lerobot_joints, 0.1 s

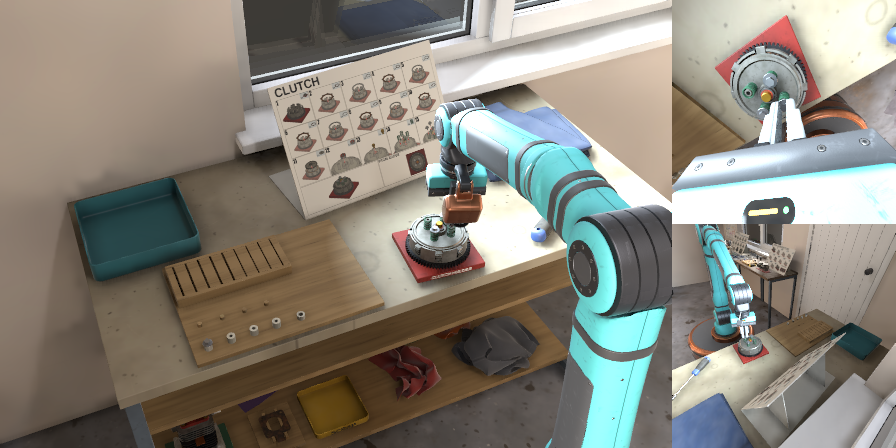R joints 29 0 110 0 70 -168, 564 -283 107, 0 0 -100, -66 -75 0, 9. Camera -161 671 1103, 57 -50 -65, -68 -74 -2
{"j1.pos": 29.4, "j2.pos": -0.2, "j3.pos": 109.9, "j4.pos": 0.2, "j5.pos": 70.1, "j6.pos": -167.9, "grip.pos": 8}

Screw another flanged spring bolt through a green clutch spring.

{"j1.pos": 29.4, "j2.pos": -0.2, "j3.pos": 110.1, "j4.pos": 0.2, "j5.pos": 69.8, "j6.pos": -167.9, "grip.pos": 0}
